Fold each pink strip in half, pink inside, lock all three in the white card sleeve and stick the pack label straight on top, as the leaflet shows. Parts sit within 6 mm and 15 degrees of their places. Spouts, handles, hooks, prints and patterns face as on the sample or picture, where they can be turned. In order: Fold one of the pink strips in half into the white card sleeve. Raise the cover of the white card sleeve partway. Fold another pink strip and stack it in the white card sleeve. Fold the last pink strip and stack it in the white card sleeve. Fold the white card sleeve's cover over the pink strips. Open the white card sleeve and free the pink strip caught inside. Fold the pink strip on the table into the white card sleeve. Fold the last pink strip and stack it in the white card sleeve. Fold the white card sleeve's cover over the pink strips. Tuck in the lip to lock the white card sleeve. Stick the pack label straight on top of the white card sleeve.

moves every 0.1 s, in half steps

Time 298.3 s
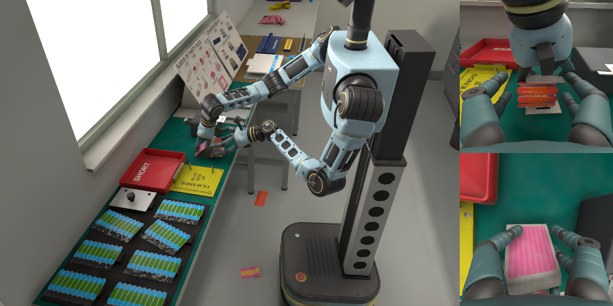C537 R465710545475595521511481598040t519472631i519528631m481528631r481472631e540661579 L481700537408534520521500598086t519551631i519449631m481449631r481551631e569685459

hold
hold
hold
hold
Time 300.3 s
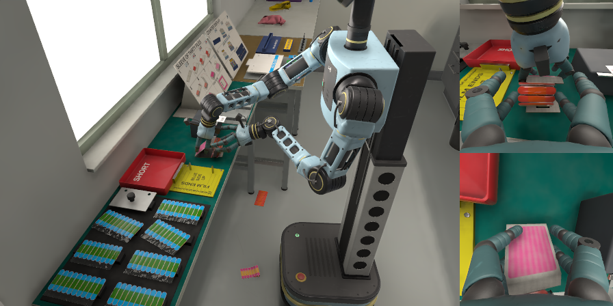C537 R465710545475595521511481597040t518472631i519528631m481528631r481472631e540661579 L483699537407534514516502599105t519565631i519444633m481464632r481539632e570685462

Li500494500m500517498
Li500494499
Li500494499r500482498
Li500494499
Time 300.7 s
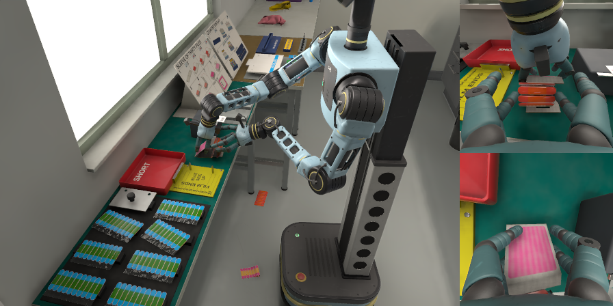C537 R465710545475595521511481598040t518472631i519528631m481528631r481472631e540661579 L483699537407534514516502599112t519566631i519438632m481464632r481539632e570685462

hold
hold
hold
Rt501500500
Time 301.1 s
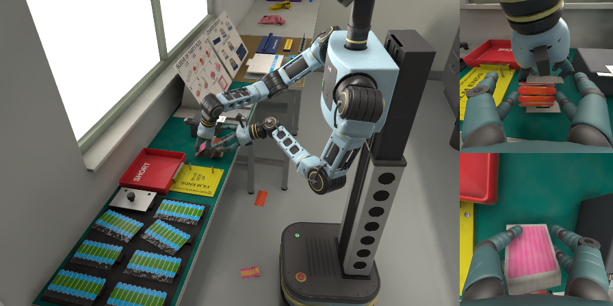C537 R465710545475595521511481597040t518472631i519528631m481528631r481472631e540661579 L483699537407534514516502599112t519566631i519434631m481464632r481539632e570685462

hold
Rm500492498 L500504500
L500512500498500499500
L498520499499500498500
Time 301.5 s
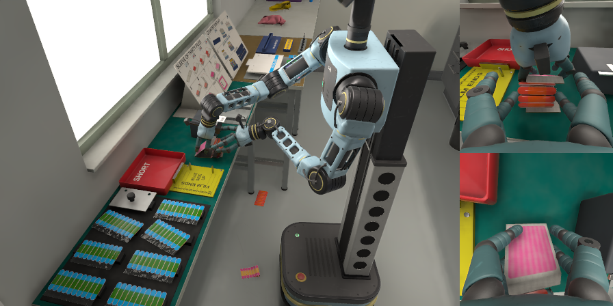C537 R465710545475595521511481598040t519472631i519528631m481528631r481472631e540661579 L483700537407535514516502599112t519566631i519434631m481464632r481539632e570685462

Rt499500500 L498524499499500496500
L498524501499498496500
L498522501499498496500
L497520503499500496500
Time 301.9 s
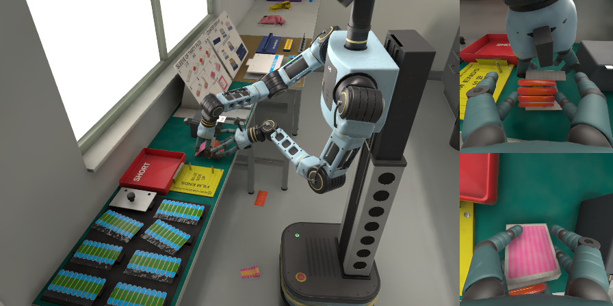C537 R465710545475595521511481598040t519472631i519528631m481528631r481472631e540661579 L482704537408537513515502599112t519566631i519434631m481464632r481539632e570685463

Rr500503500 L495520503499500496500
L496516501499500496500
L498510501
hold
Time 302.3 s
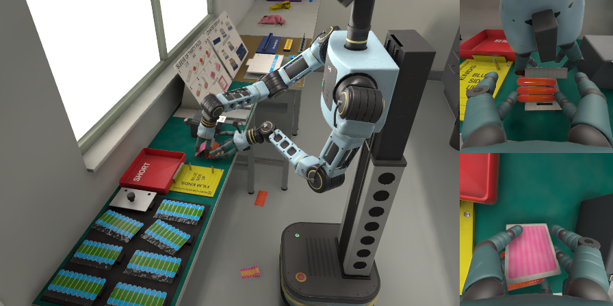C537 R465710545475594521511481598040t519472631i519528631m481528631r481472631e540662579 L481707537409539513516502599112t519566631i519434631m481463632r481538632e569685463

hold
Rm500492499
hold
hold
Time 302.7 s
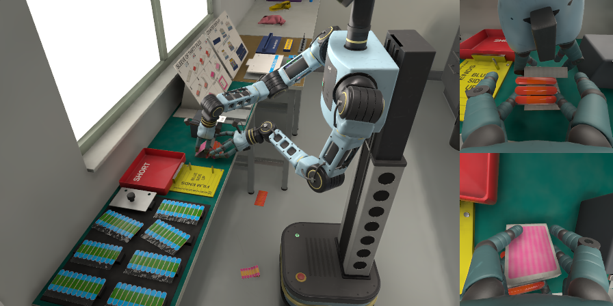C537 R465710545475594521511481598040t519472631i519528631m481528631r481472631e540662579 L481707537409539513516503599112t519566631i519434631m481467632r481534632e569685464

hold
hold
hold
hold
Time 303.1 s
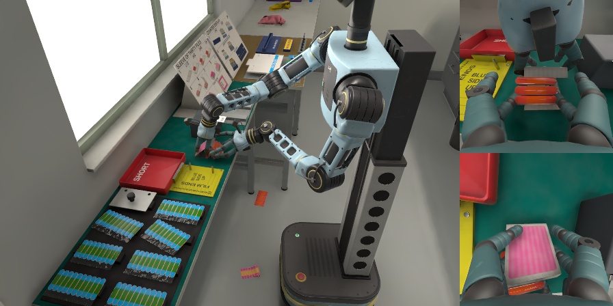C537 R465710545475594521511481598040t519472631i519528631m481528631r481472631e540661579 L481707537409539513516503599112t519566631i519434631m481467632r481534632e569685464

Rt499500500
hold
hold
hold
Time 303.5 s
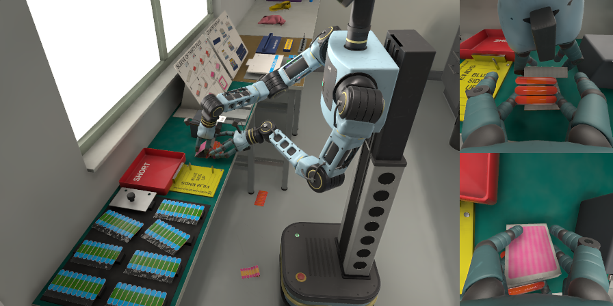C537 R465710545475594521511481598040t518472631i519528631m481528631r481472631e540661579 L481707537409539513516503599112t519566631i519434631m481467632r481534632e569685464

Rm500491498
hold
hold
Rt499499501
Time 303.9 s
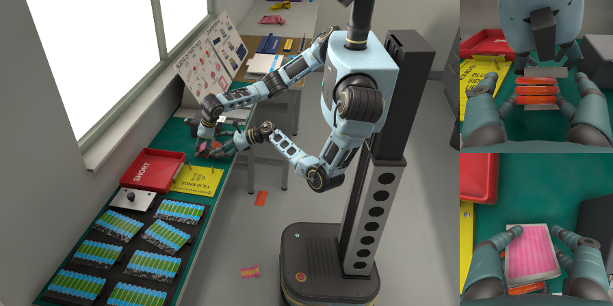C537 R465710545475594521511481598040t518472631i519528631m481528631r481472631e540661579 L481707537409539513516503599112t519566631i519434631m481467632r481534632e569685464

Rm500491499
hold
hold
Rt500499500r500504499
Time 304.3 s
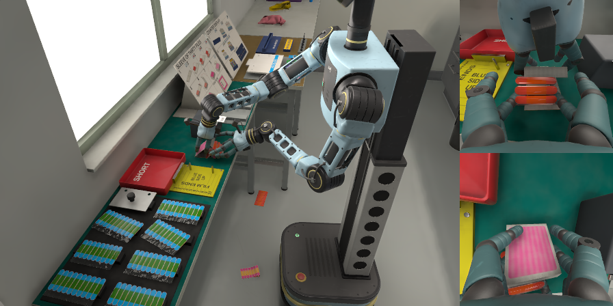C537 R465710545475594522511481597040t518472632i519528631m481528631r481472631e540661579 L481707537409539513516502599112t519566631i519434631m481468632r481534632e569685464

hold
Rm500491498
hold
Rt500499500
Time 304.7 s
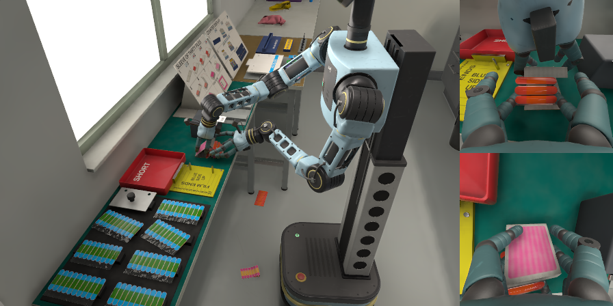C537 R465710545475594522511481597040t518472631i519528631m481528631r481472631e540661579 L481707537409539513516503599112t519566631i519434631m481467632r481534632e569685464

hold
Rr500504500
hold
Rt500499500
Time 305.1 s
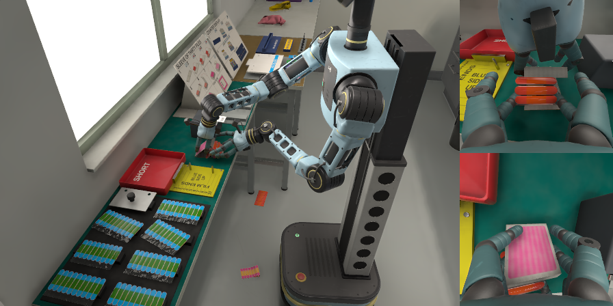C537 R465710545475594522511481597040t519472631i519528631m481528631r481472631e540661579 L481707537409539513516503599112t519566631i519434631m481467632r481534632e569685464

Rr500504500
Rm500492498
hold
hold
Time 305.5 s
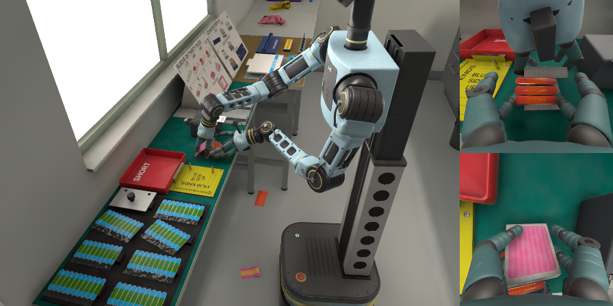C537 R465710545475594521511481597040t519472631i519528631m481528631r481472631e540661579 L481707537409539513516503599112t519566631i519434631m481467632r481534632e569685464

hold
hold
hold
hold
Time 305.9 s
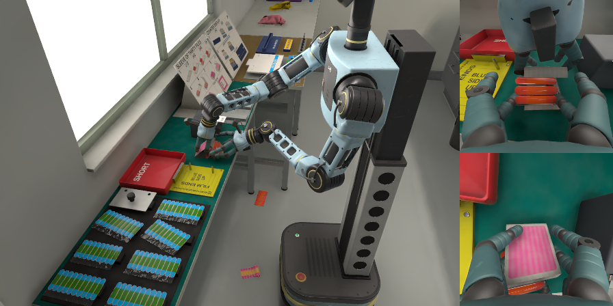C537 R465710545475594521511481598040t519472631i519528631m481528631r481472631e540661579 L481707537409539513516503599112t519566631i519434631m481467632r481534632e569685464

hold
hold
Rt500498500
hold
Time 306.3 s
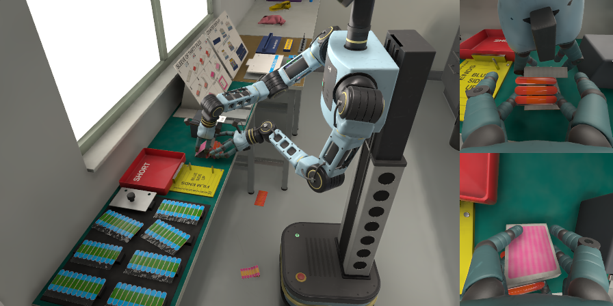C537 R465710545475594521511481598040t519472631i519528631m481528631r481472631e540661579 L481707537409539513516503599112t519566631i519434631m481467632r481534632e569685464

Rr500505500
Rt499498500
hold
Rm500492499 L504502499
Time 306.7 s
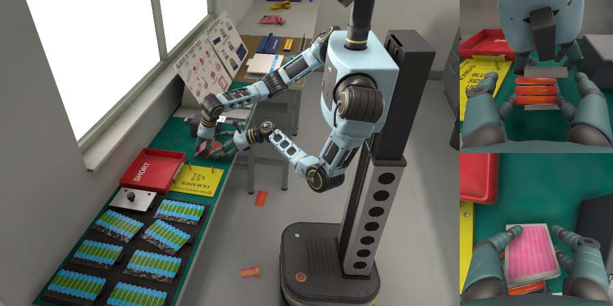C537 R465710545475594521511481597040t519472631i519528631m481528631r481472631e540661579 L481707537409539513516503599112t519566631i519434631m481468632r481534632e569685464

L507504498
L509506499
Rt500498501m500492499 L511508499e497500495
L511510499
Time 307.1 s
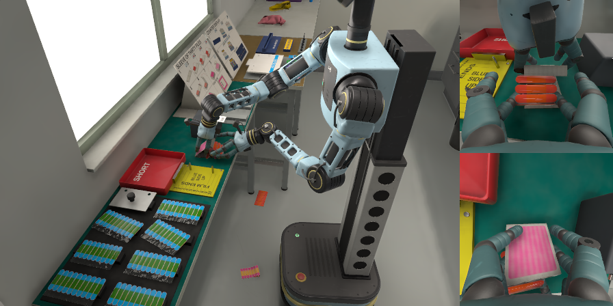C537 R465710545475594522511481597040t519472631i519528631m481528631r481471631e540662579 L482708537409539513516503599112t519566631i519434631m481468632r481534632e569685463

L511510497
L513510498
Rt499498501r500506499 L513510498
L511508497
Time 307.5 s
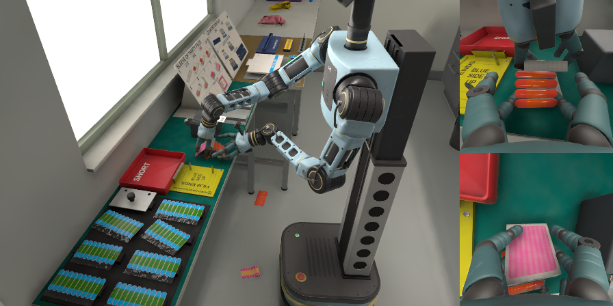C537 R465710545475594522511481597040t519472631i519528631m481528631r481472631e540662579 L483709537409539513515502599112t519566631i519434631m481468632r481533632e569685463

hold
hold
Rm500491498
hold
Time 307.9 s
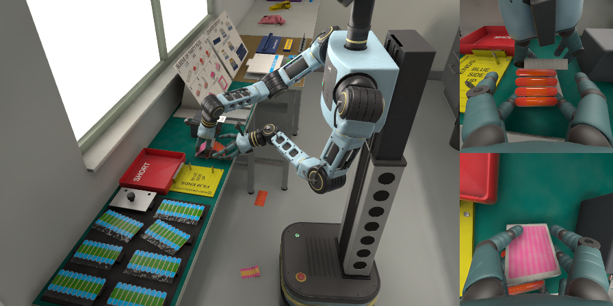C537 R465710545475594522511480597040t519472631i519528631m481528631r481472631e540662579 L483709537409539513515503599112t519566631i519434631m481468632r481533632e570685462

Rt499497500
hold
L504502499
hold
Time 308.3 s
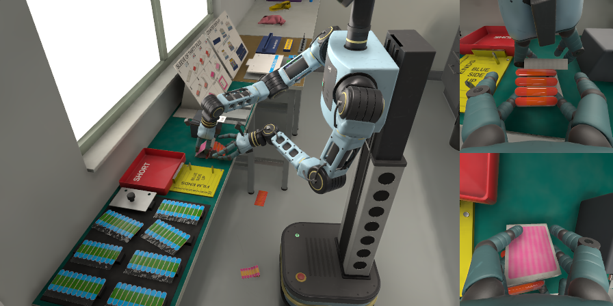C537 R465710545475594522511480597040t518472631i519528631m481528631r481472631e540662579 L483709537409539513515503599112t519566631i519434631m481468632r481533632e570685462

hold
hold
hold
hold
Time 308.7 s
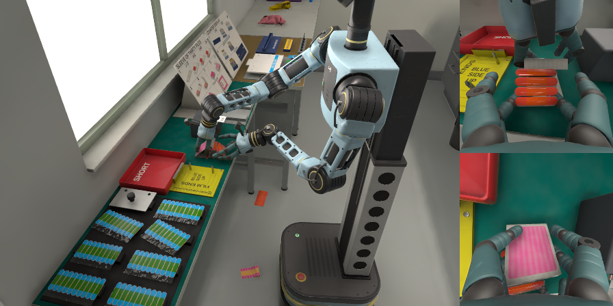C537 R465710545475594522511480597040t518472631i519528631m481528631r481472631e540662579 L483709537409539513515503599112t519566631i519434631m481468632r481533632e570685462

Rt500497500
hold
Rr500506499
hold
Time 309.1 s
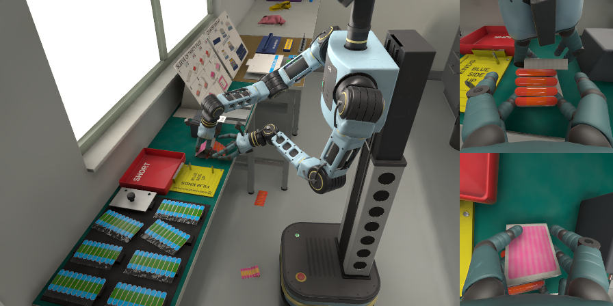C537 R465710545475594522511480597040t519472631i519528631m481528631r481472631e540662579 L483709537409539513515503599112t519566631i519434631m481468632r481533632e570685462

Rm500492498
hold
hold
hold
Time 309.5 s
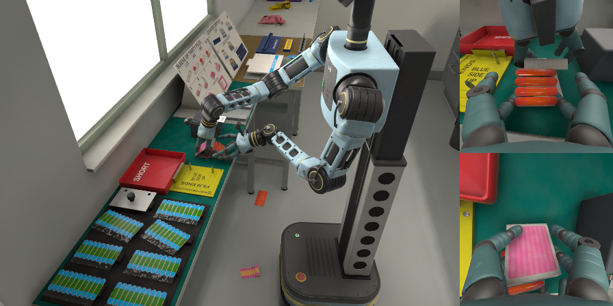C537 R465710545475594522511480597040t519472631i519528631m481528631r481472631e540662579 L483709537409539513515503599112t519566631i519434631m481468632r481533632e570685462

Rt499498501
hold
Rm500492499
hold
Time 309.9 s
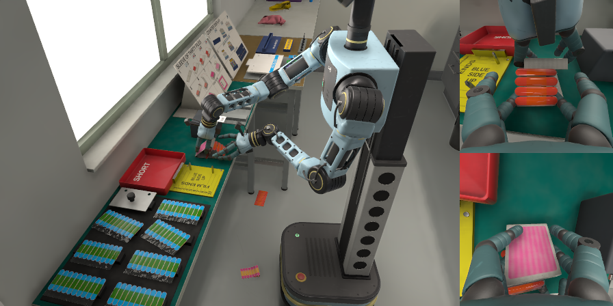C537 R465710545475594522511480597040t518472631i519528631m481528631r481472631e540662579 L483710537409539513515503599112t519566631i519434631m481468632r481533632e570685462

Rr500505500
Rt500497501
hold
hold
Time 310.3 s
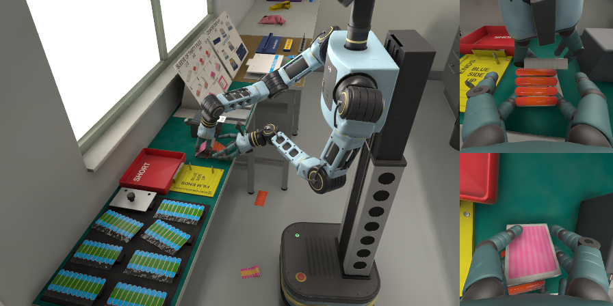C537 R465710545475594522511480597041t519472632i519528631m481528631r481472631e540662579 L483710537409539513515503599112t519566631i519434631m481468632r481533632e570685462

hold
hold
Rt499498500
Rm500491499
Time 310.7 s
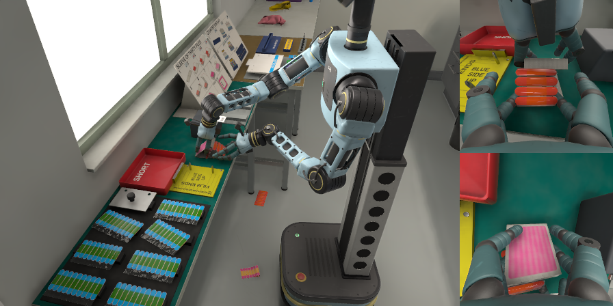C537 R465710545475594522511480597041t519471632i519528631m481528631r481472631e540662579 L483710537409539513515503599112t519566631i519434631m481468632r481533632e570685462

hold
Rr500506499
hold
hold
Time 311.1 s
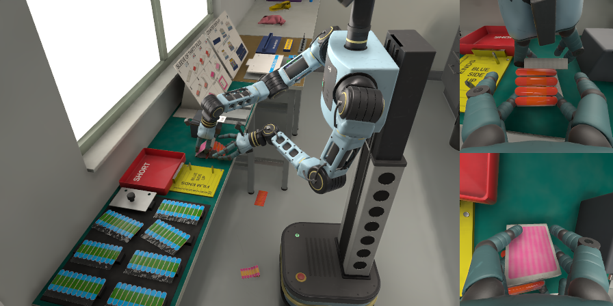C537 R465710545475594522511480597041t519471631i519528631m481528631r481472631e540662579 L483710537409539513515503599112t519566631i519434631m481468632r481533632e570685462

hold
hold
Rm500491498
Rt499499499
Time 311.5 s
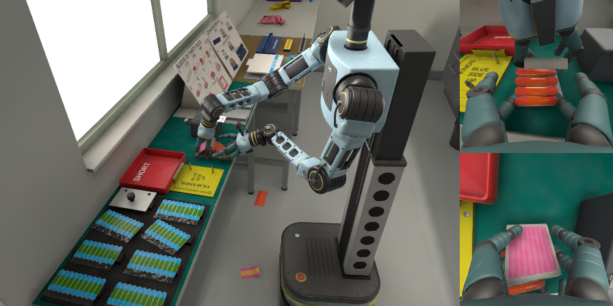C537 R465710545475594522511480597041t519471631i519528631m481528631r481472631e540662579 L483710537409539513515503599112t519566631i519434631m481468632r481533632e570685462

hold
hold
hold
hold
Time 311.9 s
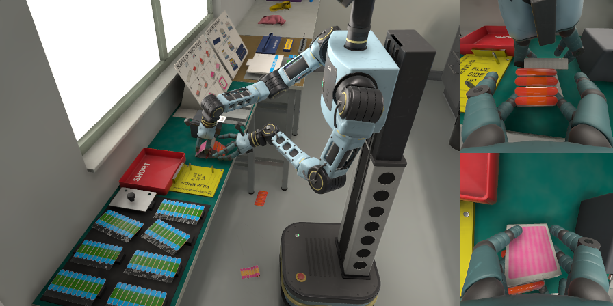C537 R465710545475594522511480597041t518471630i519528631m481528631r481472631e540662579 L483710537409539513515503599112t519566631i519434631m481468632r481533632e570685462

Rt500500501
hold
L502494501501500504500m500507499r500491499
Rr500505500 L502486501501500509500
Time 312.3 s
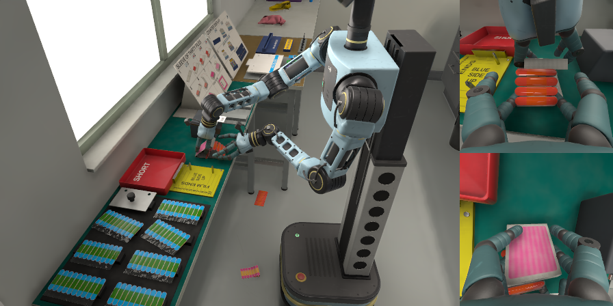C537 R465710545475594522511481597040t519472631i519528631m481528631r481472631e540662579 L483709537409538513515503599112t519566631i519434631m481468632r481533632e570685462

L502478501502500513500
Rm500490498r500504500 L502472499502502515500m500508499
L502468499502502515500
L502468499502500515500
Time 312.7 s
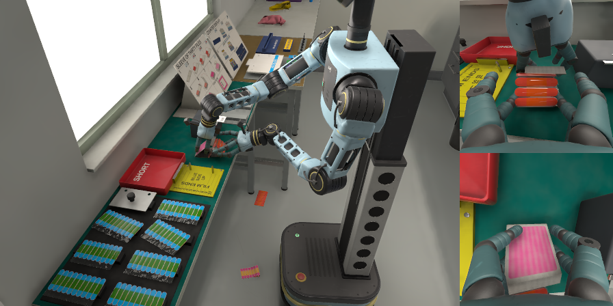C537 R465710545475594521511481597041t519472631i519528631m481528631r481472631e540661579 L483704537406531514516503599112t519566631i519434631m481468632r481533632e570685461

L502468499502500513500
L502472499503500511500
hold
L501490498501500504500
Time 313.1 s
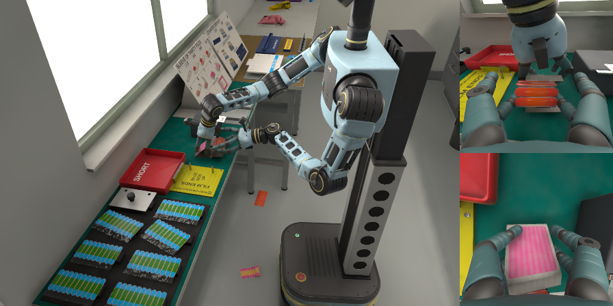C537 R465710545475595521512481597041t519472631i519528631m481528631r481472631e540661579 L484701537404525515516502599112t519566631i519434631m481468632r481533632e570685460

hold
hold
hold
hold
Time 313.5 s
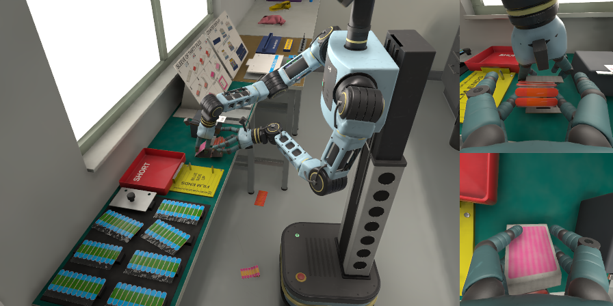C537 R465710545475595522512481597040t519472631i519528631m481528631r481472631e540661579 L483700537404524515516503599112t519566631i519434631m481468632r481533632e570685460

hold
hold
Rt500501500
hold
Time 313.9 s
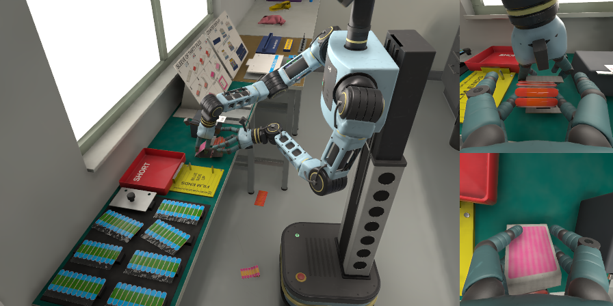C537 R465710545476595522512481597040t519472631i519528631m481528631r481472631e540661579 L483700537404524515516503599112t519566631i519434631m481468632r481533632e570685460

hold
hold
Rr500504499
Rt499500500
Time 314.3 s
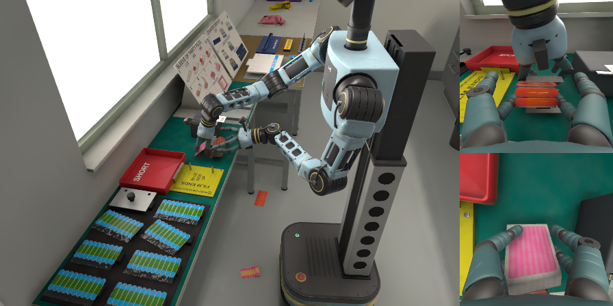C537 R465710545476595522512481597040t519472631i519528631m481528631r481472631e540661579 L483700537404524515516503599112t519566631i519434631m481468632r481533632e570685460

hold
hold
hold
hold
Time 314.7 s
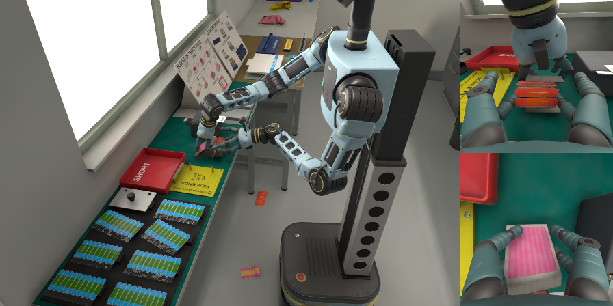C537 R465710545476595522512481597040t518472631i519528631m481528631r481472631e540661579 L483700537404524515516503599112t519566631i519434631m481468632r481533632e570685460

hold
hold
Rm500491499r500504500
hold
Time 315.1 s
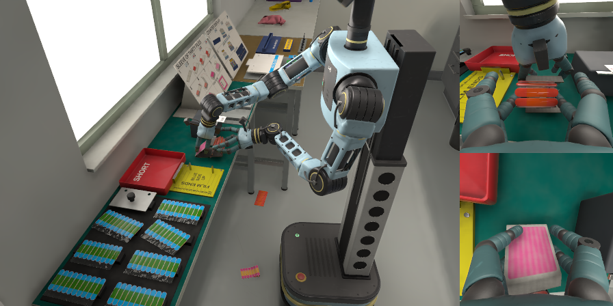C537 R465710545476595522512481597040t518472631i519528631m481528631r481472631e540661579 L483700537404524515516503599112t519566631i519434631m481468632r481533632e570685460

Rt501500500
hold
hold
Rr500505500
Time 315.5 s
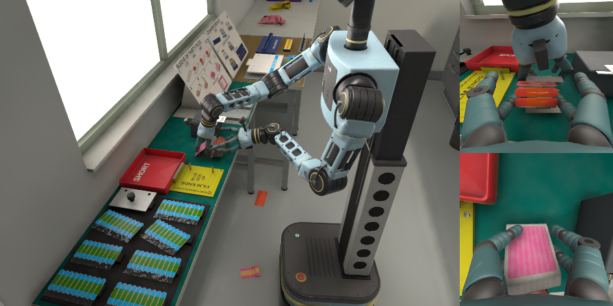C537 R465710545476595522512481597040t519472631i519528631m481528631r481472631e540661579 L483700537404524515516503599112t519566631i519434631m481468632r481533632e570685460

hold
Rt499500500
Rm500492498
Rt499499500r500505500
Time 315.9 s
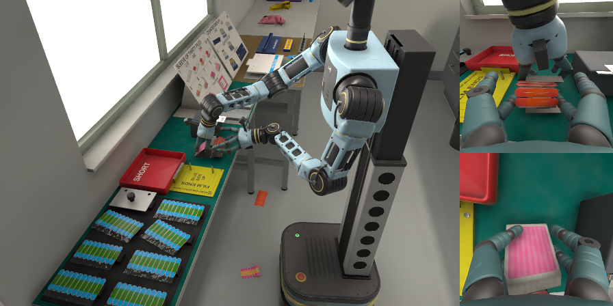C537 R465710545476595522512481597040t519472631i519528631m481528631r481471631e540661579 L483700537404524515516503599112t519566631i519434631m481468632r481533632e570685460

hold
hold
Rr500506500
hold
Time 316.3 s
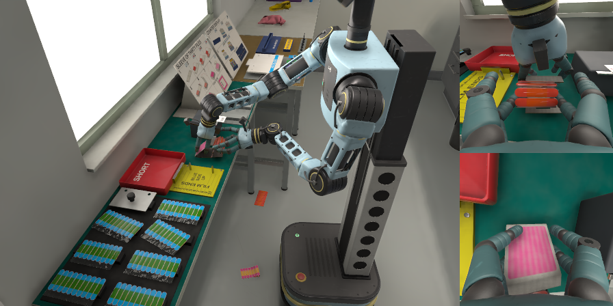C537 R465710545475595522512481597040t519472631i519528631m481528631r481471631e540661579 L483700537404524515516503599112t519566631i519434631m481468632r481533632e570685460

hold
Rr500506500
hold
hold
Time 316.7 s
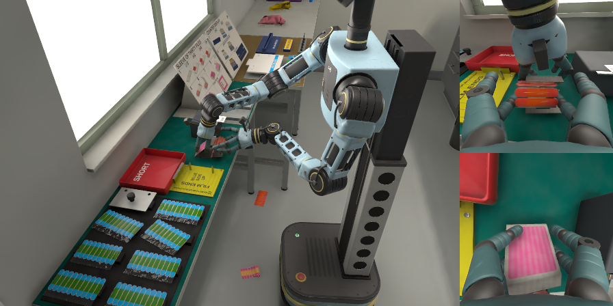C537 R465710545476595522512481597040t519472631i519528631m481528631r481471631e540661579 L483700537404524515516503599112t519566631i519434631m481468632r481533632e570685460

Rm500493499r500507500
hold
hold
hold
